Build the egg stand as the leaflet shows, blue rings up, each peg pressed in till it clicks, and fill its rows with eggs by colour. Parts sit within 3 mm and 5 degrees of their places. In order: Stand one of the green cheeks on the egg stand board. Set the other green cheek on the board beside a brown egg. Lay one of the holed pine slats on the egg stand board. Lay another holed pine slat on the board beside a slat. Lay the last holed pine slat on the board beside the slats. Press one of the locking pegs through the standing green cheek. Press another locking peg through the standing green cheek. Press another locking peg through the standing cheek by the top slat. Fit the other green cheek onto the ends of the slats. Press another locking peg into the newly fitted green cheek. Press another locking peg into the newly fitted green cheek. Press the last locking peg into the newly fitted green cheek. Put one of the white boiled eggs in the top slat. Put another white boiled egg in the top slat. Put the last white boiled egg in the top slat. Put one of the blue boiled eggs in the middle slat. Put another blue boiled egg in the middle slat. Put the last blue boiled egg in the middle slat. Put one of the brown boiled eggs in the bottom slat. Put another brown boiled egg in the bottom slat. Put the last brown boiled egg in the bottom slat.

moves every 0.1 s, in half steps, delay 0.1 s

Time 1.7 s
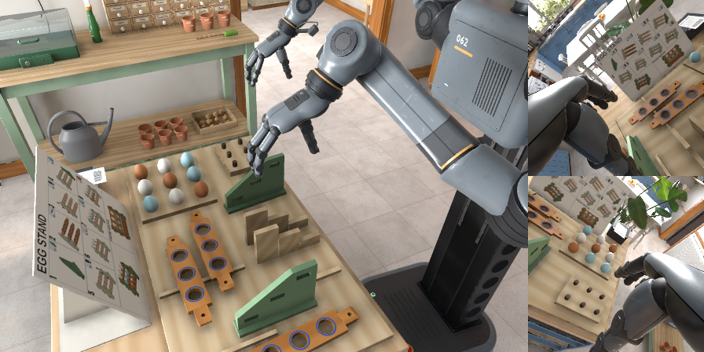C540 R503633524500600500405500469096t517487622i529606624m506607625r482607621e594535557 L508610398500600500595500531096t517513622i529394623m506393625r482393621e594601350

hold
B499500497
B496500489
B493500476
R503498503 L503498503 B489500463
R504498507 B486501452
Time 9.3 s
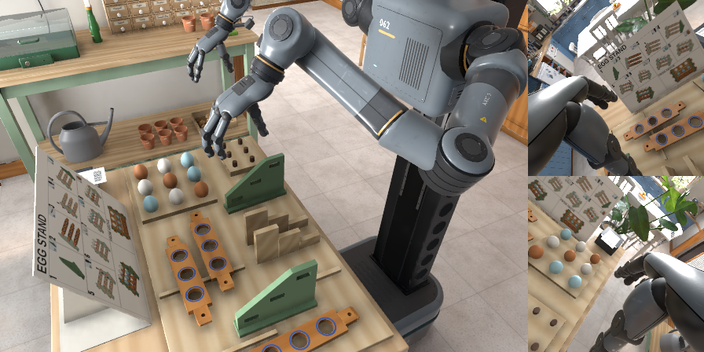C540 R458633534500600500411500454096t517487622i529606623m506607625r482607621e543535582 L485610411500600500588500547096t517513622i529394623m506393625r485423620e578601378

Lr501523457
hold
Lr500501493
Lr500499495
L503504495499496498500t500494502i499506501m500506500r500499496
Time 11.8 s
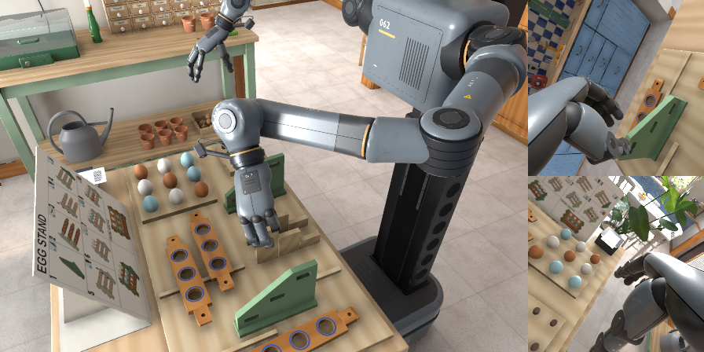C540 R458633534500600500411500454096t517487622i529606623m506607625r482607621e543535582 L498644379528596507490496599028t517475624i526431624m506431625r487460567e572592379

L512534466497466491500e478492516
L511534471497470492500e482498516
L510534473498474494500e486500515
L509534482499480496500e485500513
L505536490497488497500e487496513
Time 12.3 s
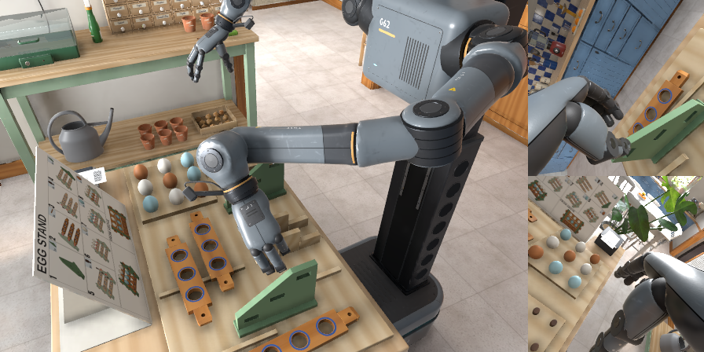C540 R458633534500600500411500454096t517487622i529606623m506607625r482607621e542535582 L501653371532594513463500593028t517475624i526431624m506431625r487460567e567590384

L503526495e490496508
L501510497e494498502
hold
L500500500
hold
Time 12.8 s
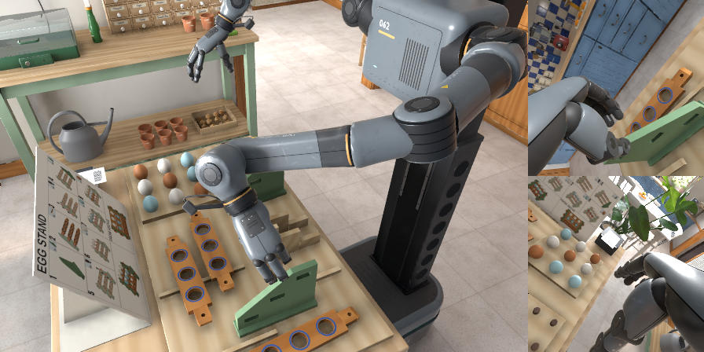C540 R458633534500600500411500454096t517487622i529606623m506607625r482607621e543535582 L502658370533594513460501592028t517475624i526431624m506431625r487460567e565590385

L504516501e500498500
L509542501e501502502
L511558503501498502500e499512503
L511564503
L509556501
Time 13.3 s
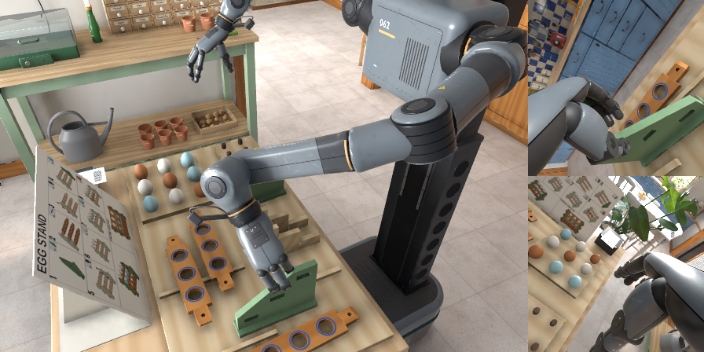C540 R458633534500600500411500454096t517487622i529606623m506607625r482607621e543535582 L503667370532594514459501591028t517475624i526431624m506431625r487460567e565591386

L505544503
L503526501
hold
hold
Lt500499500i500499500
Lt500494500i500503500m500505500
